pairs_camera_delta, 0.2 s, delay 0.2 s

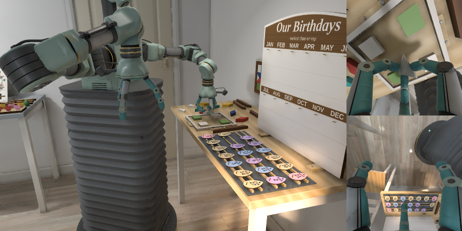R -116 -25 772, 3 95 31, 28 -31 91, 142, tips 0 -82 147, 71 41 147, -71 41 147. L 185 -15 1361, 3 95 31, 22 30 -93, 24, tips 0 22 132, 17 -9 132, -16 -9 132. Base. Camera 468, -4 -95 -31

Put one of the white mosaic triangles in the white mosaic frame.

R: position x=+0 y=+0 z=+0 rotation rx=+0.0 ry=+0.0 rz=-0.1 | L: position x=+30 y=+46 z=-52 rotation rx=-0.2 ry=+0.1 rz=-0.2 grip=-3 thumb thumb_x=+0 thumb_y=-1 thumb_z=+0 index index_x=-2 index_y=+0 index_z=-1 middle middle_x=+1 middle_y=+1 middle_z=+0 | base forward=+0 left=+0 turn_left=+0.0
